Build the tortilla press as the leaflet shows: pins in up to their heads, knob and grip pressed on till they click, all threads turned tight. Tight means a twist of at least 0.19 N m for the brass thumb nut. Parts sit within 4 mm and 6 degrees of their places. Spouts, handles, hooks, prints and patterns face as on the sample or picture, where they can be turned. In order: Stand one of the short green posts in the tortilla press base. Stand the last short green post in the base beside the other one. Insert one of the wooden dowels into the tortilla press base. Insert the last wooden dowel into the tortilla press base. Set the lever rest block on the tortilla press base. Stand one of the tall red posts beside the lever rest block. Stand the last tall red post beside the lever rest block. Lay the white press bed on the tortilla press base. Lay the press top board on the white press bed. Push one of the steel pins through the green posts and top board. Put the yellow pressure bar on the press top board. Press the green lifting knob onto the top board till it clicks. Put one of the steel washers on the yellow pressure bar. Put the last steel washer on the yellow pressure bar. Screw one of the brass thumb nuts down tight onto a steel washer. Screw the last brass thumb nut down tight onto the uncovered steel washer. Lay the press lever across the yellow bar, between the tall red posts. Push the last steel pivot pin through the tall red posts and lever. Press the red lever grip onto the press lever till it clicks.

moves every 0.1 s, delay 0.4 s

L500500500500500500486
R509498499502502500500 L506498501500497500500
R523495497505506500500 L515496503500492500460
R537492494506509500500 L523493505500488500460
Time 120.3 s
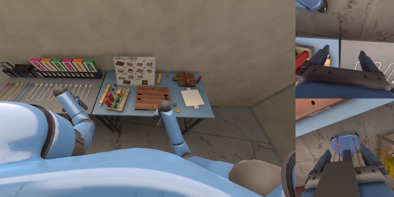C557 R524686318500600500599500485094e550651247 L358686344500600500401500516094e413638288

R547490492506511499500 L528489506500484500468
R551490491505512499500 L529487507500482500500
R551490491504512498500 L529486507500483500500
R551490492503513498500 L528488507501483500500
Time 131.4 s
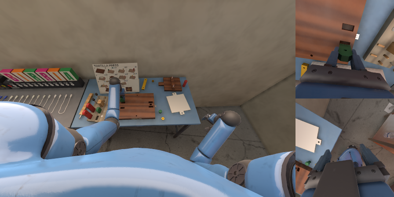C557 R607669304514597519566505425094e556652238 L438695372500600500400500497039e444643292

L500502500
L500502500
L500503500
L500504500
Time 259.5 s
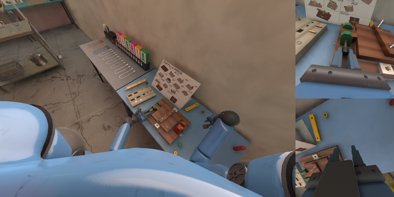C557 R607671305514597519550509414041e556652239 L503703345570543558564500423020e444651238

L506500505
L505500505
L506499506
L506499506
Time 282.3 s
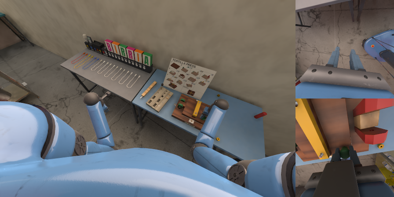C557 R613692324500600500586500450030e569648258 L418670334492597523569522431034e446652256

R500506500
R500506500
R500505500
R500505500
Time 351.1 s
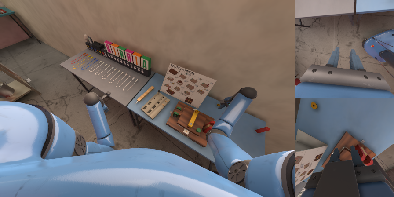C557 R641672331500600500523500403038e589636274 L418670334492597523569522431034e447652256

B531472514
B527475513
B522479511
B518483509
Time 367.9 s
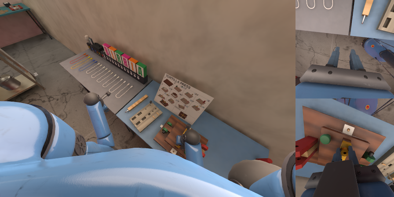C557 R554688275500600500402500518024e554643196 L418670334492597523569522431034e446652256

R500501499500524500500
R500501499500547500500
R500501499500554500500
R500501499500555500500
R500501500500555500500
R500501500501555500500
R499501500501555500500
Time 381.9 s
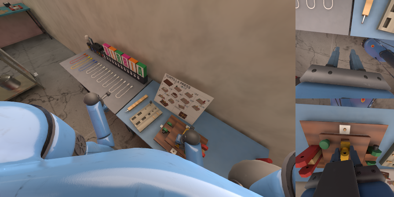C557 R554688275501600500407501536032e554643196 L418670334492597523569522431034e446652256

hold
hold
hold
R500500500500523500500
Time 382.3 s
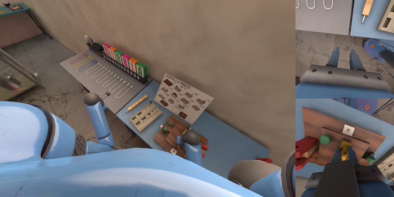C557 R554688275501600500402501518024e554643196 L418670334492597523569522431034e446652256

R500500500500546500500
R500500500500553500500
R500500500501554500500
R500500500501554500500
R500500500500554500500
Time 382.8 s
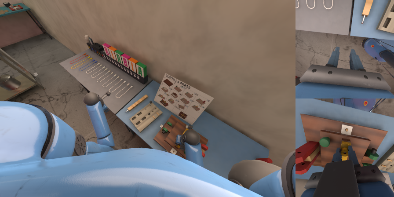C557 R554688275501600500409501542024e554643196 L418670334492597523569522431034e446652256

R500500500500554500500
R500500500500554500500
R500500500501554500500
R500499500501554500500
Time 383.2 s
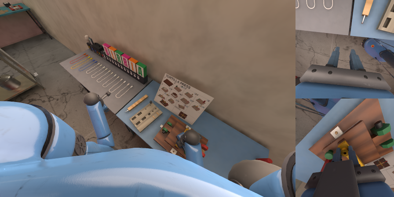C557 R554688275500600500469500595024e554643196 L418670334492597523569522431034e446652256

R501499500500554500500
R500499500500554500500
R500499500501554500500
R500499500501554500500
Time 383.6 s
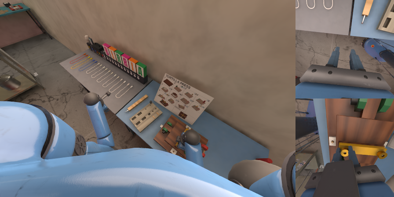C557 R554688275500600500549500587024e554643196 L418670334492597523569522431034e446652256

R500499500500554499500
R500499500500554499500
R500499500500553500500
R500499500501554500500
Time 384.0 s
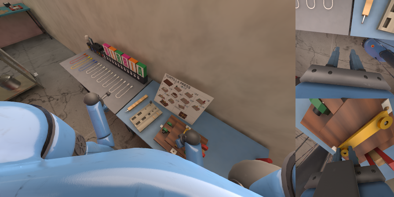C557 R554688275500600500597500522024e554643196 L418670334492597523569522431034e446652256

R500499500501554500500
R500499500500554500500
R500499500500554500500
R500499500500554500500
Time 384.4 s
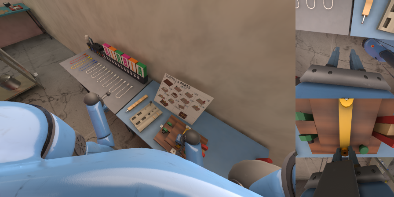C557 R554688275500600500582500443024e554643196 L418670334492597523569522431034e446652256

R500499500500554500500
R500499500500554499500
R500499500500554499500
R500499500501554500500
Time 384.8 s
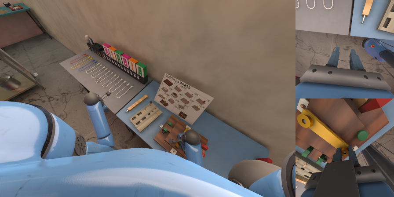C557 R554688275500600500514500401024e554643196 L418670334492597523569522431034e446652256

R500499500501554500500
R500499500501551500510
R500499500500536499507
R500499500500520499500
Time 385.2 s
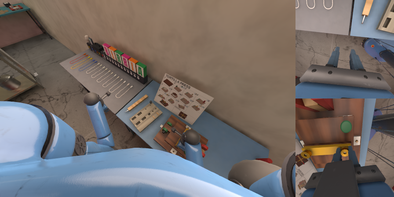C557 R554689275500600499436500423024e554643196 L418670334492597523569522431034e446652256

R500499501500509500500
R500499500
hold
hold
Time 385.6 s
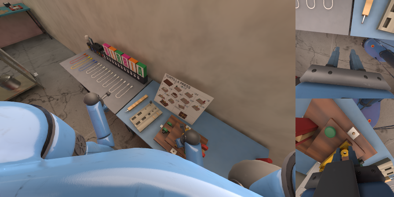C557 R554689275500600499403500477025e554643196 L418670334492597523569522431034e446652256

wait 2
R500500500500477500500
R500500500500454500500
R500500500500447500500
R500500500500446500500
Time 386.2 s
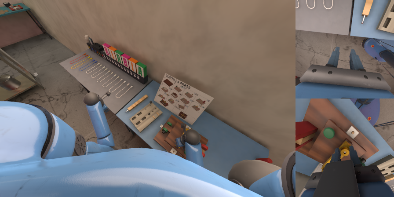C557 R554688275500600500402500481031e554643196 L418670334492597523569522431034e446652256

R500500500500446500500
R500500500500446500500
R500499500499446500500
R500499500499446500500
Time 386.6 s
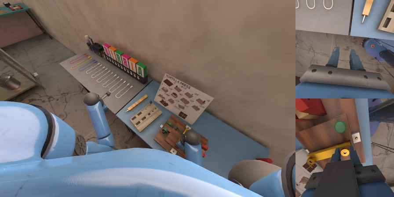C557 R554688275500600500434500425031e554643196 L418670334492597523569522431034e446652256

R500500500500447500500
R500500500500447500500
R500500500499446500500
R500500500499446500500
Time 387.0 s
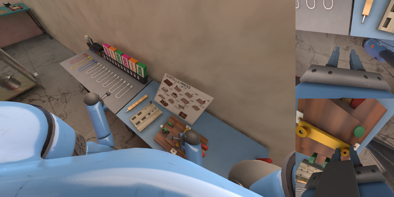C557 R554688275500600500511500401031e554643196 L418670334492597523569522431034e446652256

R500500500500447501500
R500500500500446501500
R500499500500446500500
R500499500500446500500
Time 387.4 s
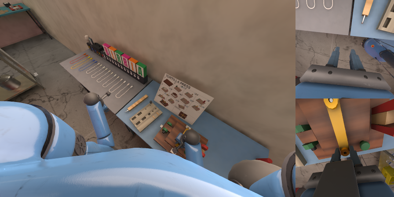C557 R554688275501600500580499440031e554643196 L418670334492597523569522431034e446652256

R500500500500446500500
R500500500500447500500
R500500500500447499500
R500500500500446499500
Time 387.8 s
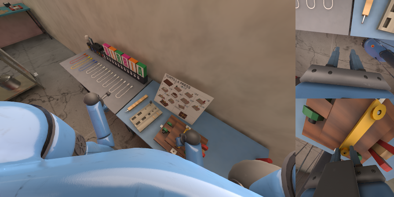C557 R554688275500600500598500519031e554643196 L418670334492597523569522431034e446652256

R500500499499446500500
R500500499499446500500
R500500500500446500500
R500499500500446500500
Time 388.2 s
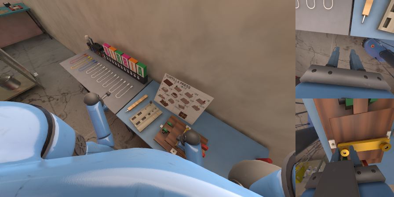C557 R554688275500600500553499585031e554643196 L418670334492597523569522431034e446652256

R500499500500446500500
R500500500500447500500
R500500500499447500500
R500500500499449500468
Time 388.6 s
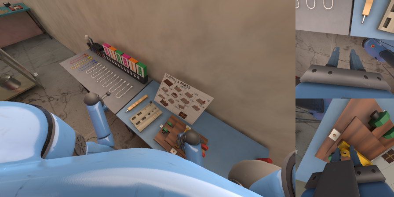C557 R554688275500600500473500596031e554643196 L418670334492597523569522431034e446652256

R500500500500463500500
R501500500500480500500
R501499500500492500500
hold
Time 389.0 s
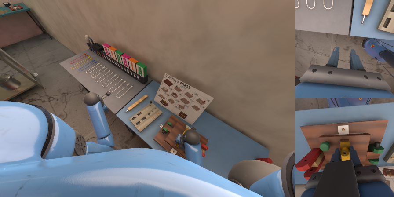C557 R554688275500600500411501546031e554643196 L418670334492597523569522431034e446652256

hold
hold
hold
hold
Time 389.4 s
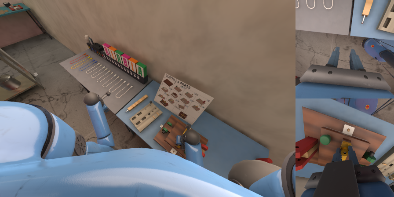C557 R554688275501600500402501520024e554643196 L418670334492597523569522431034e446652256

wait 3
R499499499500521500500
R500499499500543500500
R500499500501550500500
R500499500501551500500
R500499500500551500500
R500499500500551500500
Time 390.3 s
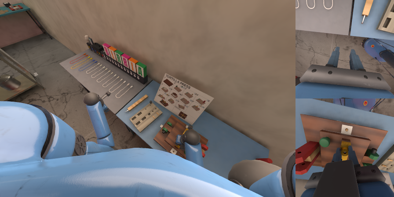C557 R554688275500600500409500541024e554643196 L418670334492597523569522431034e446652256

R500499500500551500500
R499499500500551500500
R499499500501551500500
R500499500501551500500
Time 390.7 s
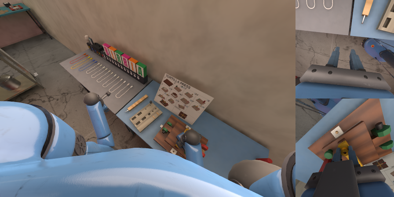C557 R554688275500600500465500594024e554643196 L418670334492597523569522431034e446652256

R500499500500551500500
R500499500500549500500
R500499500500537500500
R500499500500524500500
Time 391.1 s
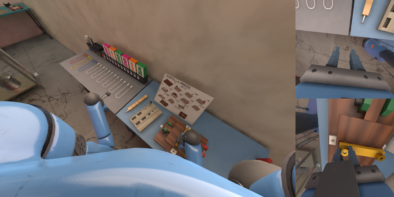C557 R554688275500600500541500591024e554643196 L418670334492597523569522431034e446652256

R500499500500518500500
R500498500500516500500
R500498500500516500500
R500499500500519500500
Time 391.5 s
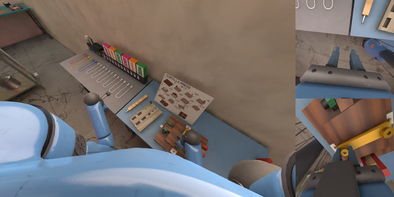C557 R554688275500600500587500549024e554643196 L418670334492597523569522431034e446652256

R500499500500532499500
R500498500500544499500
R500498500501549500500
R500498500501551500500
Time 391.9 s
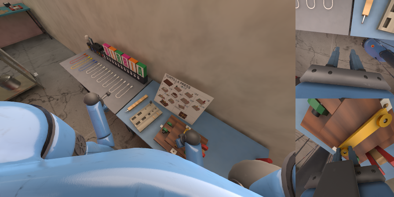C557 R554688275500600500597500524024e554643196 L418670334492597523569522431034e446652256

R500498500500551500500
R500498500500551500500
R500499500500551500500
R500499500500551500500
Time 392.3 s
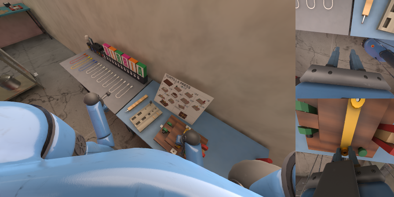C557 R554688275500600500591500459024e554643196 L418670334492597523569522431034e446652256

R500498500500552499500
R500500500500498500500
hold
hold
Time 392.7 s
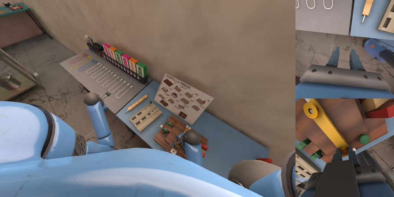C557 R554688275500600500535500406024e554643196 L418670334492597523569522431034e446652256

hold
hold
R500500500500510500500
R500500500500520500500
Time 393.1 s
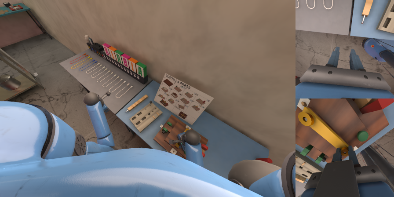C557 R554688275500600500528500404024e554643196 L418670334492597523569522431034e446652256

R500500500500524500500
R500500500500522500500
R500500500500514500500
hold
hold
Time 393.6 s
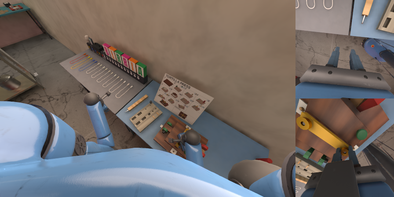C557 R554688275500600500514500401025e554643196 L418670334492597523569522431034e446652256

hold
hold
hold
R500501500
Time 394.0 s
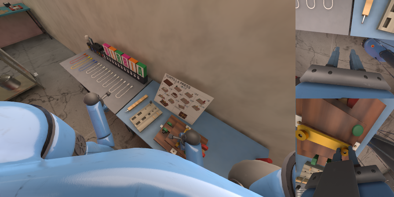C557 R554688275500600500492500400024e554643196 L418670334492597523569522431034e446652256

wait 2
R500501500500510500500
R500501500500520500500
R500501500500523500500
R500501500500522500500
R500500500500514500500
R500500500500506500500
hold
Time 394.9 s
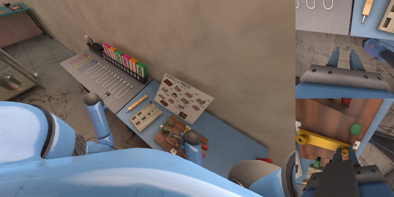C557 R554688275500600500478500403024e554643196 L418670334492597523569522431034e446652256

hold
R500500500500512500500
R500500500500522500500
R500500500500525500500
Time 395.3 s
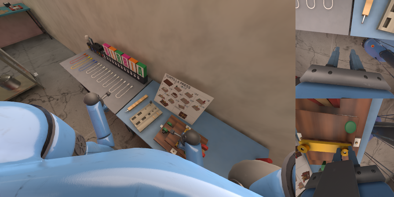C557 R554689275500600500459500409023e554643196 L418670334492597523569522431034e446652256

R501500500500523500500
R501500500500514500500
R500500500
hold
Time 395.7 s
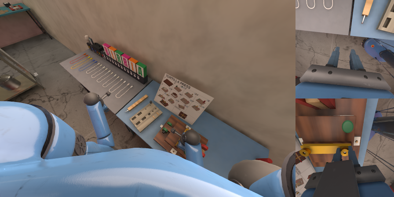C557 R554689275500600500446500416024e554643196 L418670334492597523569522431034e446652256

hold
R501500501500500500500
R502500501500499500500
hold
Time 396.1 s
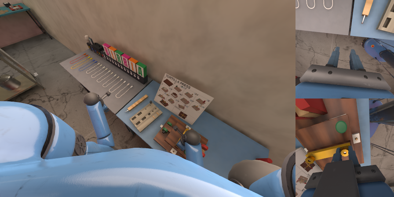C557 R554689275500600500429500429025e554643196 L418670334492597523569522431034e446652256

hold
hold
hold
hold
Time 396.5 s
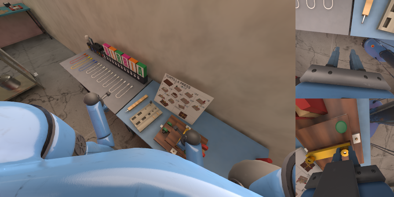C557 R555689275500600500429500429025e553643196 L418670334492597523569522431034e447652256

hold
hold
hold
R500500501500500500513
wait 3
R500498500 L502501501
R500488499 L510504508499500500500
R502477500500499499500 L521509516498500499512
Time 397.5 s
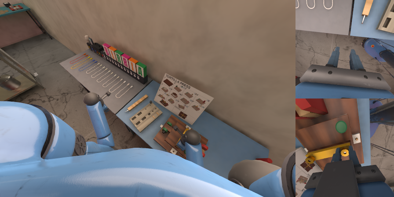C557 R554689275500600500430500429034e553643196 L418670334492597523569522431034e446652256

R512477507502493498500 L530513523497501499500
R523484514503487497500 L536514527497501499500
R531491518503484495500 L538514529497500499500
R536495520503483494500 L538514529496500499500
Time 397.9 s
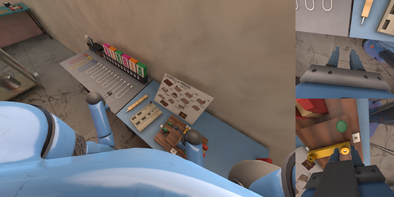C557 R555685275500600500430500429038e553643197 L421671337493597522569521431034e446652257

R538494520503482494500 L538513529496501498500
R538491520503482494500 L539513529497501498500
R537489520503483494500 L539514528497501498500
R536489520502483494500 L538514528497501498500
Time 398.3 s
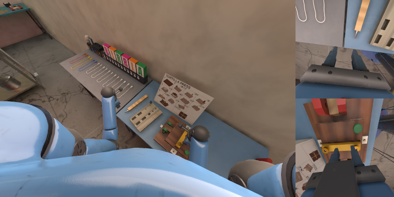C557 R565679281505600505446507416038e548646203 L437678349494598516569516429046e446651264

R537489520502482494500 L538514529497500498500
R537491520502482494500 L538515529497500499500
R536493521501483495500 L537516528497501499500
R535495521500483496500 L536518527497501498500
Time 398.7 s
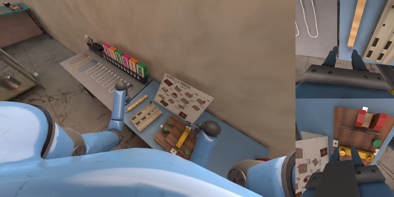C557 R582674290511599512470515406038e545649216 L454684361496599511568510427046e449649277

R531497518499485497500 L535521527497500498500
R524498513499489498500 L532524525497500498500
R513498507500494499500 L523526518498501498500
L513524510499501499500
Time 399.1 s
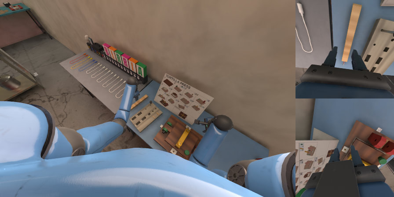C557 R599671300515597517498518402038e550652229 L471691374498600505568505426046e455643292

L505514503
L500504500500500499500
L499500500
hold
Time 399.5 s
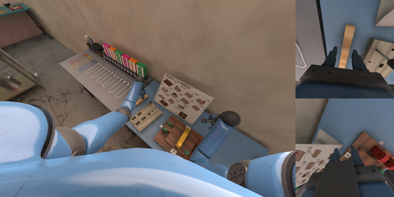C557 R607670304514597519512517402038e555652238 L483703383499600500567500426046e462634305

L501501500
L503509500
L505517500500499500500
L503519501
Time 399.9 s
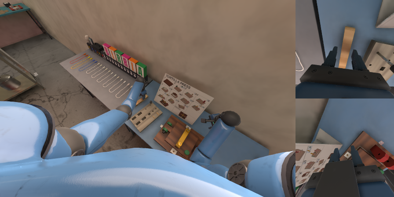C557 R607670304514597519512517402038e556652238 L484705384500600500567500426046e463631309

L501518500
L500514500
L500509499
L500504500
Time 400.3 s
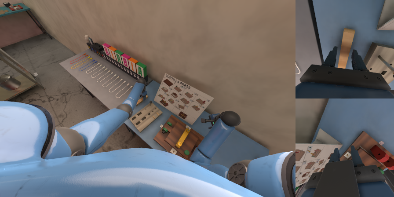C557 R607670304514597519512517402038e556652238 L486710384500600500568500426046e464630310

hold
hold
L499499500500500500460
L499500500500500500460
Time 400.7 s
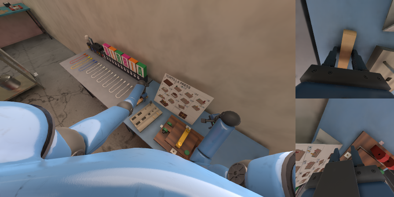C557 R607670304514597519512517402038e556652238 L486716384500600500568500426046e465627313

L500500499500500500460
L500500499500500500460
hold
L500499500
hold
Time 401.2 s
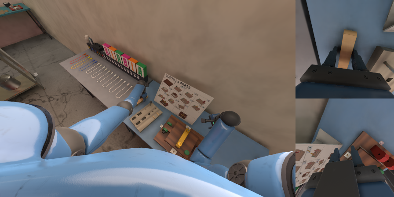C557 R607670304514597519512517402038e556652238 L486716384500600500568500426040e465627313

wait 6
L501499500
hold
hold
hold
L499494500
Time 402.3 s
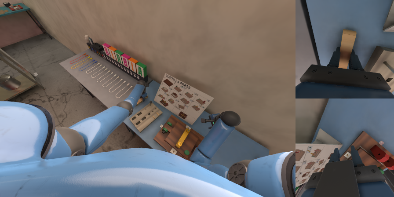C557 R607670304514597519512517402038e556652238 L486716384500600500568500426029e465627313

L500487499500501501500
L501478498500507501500
L503471496500514500500
L505469493500517500500
L507469491500518500500
